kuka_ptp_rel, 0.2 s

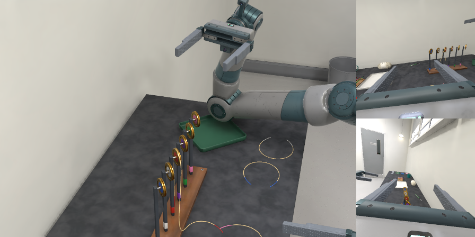R joints 34 62 46 133 -88 87 16, 440 -445 392, 93 37 -7, 38 -93 4, 128. L joints 49 32 -25 125 -115 56 10, 628 40 228, 54 -84 -10, -84 -54 4, 128. Torso joints 569. Camera 1174 488 964, -49 -69 -54, -81 58 -1

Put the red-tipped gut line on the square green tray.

R: PTP_REL {A1 0.00, A2 0.00, A3 -0.05, A4 0.05, A5 -0.02, A6 -0.01, A7 0.12}
R: GRIP(119.0)
L: PTP_REL {A1 0.04, A2 0.07, A3 0.02, A4 0.00, A5 0.11, A6 0.07, A7 0.01}
